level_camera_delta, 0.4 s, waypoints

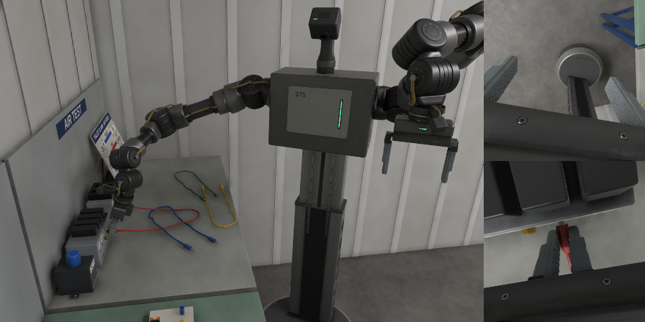R -475 751 1179, -38 92 -6, -15 0 99, 13. L 380 337 759, 0 100 0, -92 0 38, 110. Base. Camera 1710, 0 38 93, 100 0 0

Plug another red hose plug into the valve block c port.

R490500498499500503487 L498500499500500500500 B500500500
